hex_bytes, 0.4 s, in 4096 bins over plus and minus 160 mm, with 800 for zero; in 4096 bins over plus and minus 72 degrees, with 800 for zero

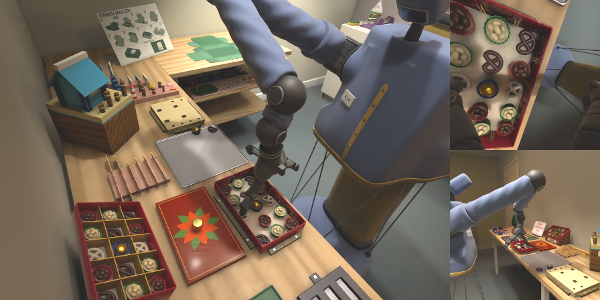R 173 638 561, 16 98 14, 71 -21 67, 152, tips 0 -119 156, 15 119 160, -15 119 160. Base. Camera 674, 3 65 76, 100 -5 0

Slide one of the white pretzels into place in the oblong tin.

7EA85A6EE800800800000800800800800800800800800800800800800
